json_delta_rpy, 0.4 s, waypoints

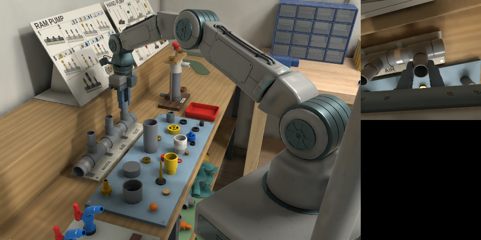R 755 37 901, 0 1 -100, 42 -91 0, 25. Base. Camera -204 589 1433, 67 -57 -48, -64 -77 4

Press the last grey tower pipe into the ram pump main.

{"arm": {"position": {"x": 0.2, "y": 0.5, "z": -23.8}, "rotation": {"roll": -0.1, "pitch": 0.1, "yaw": 0.0}, "grip": 0.00}}
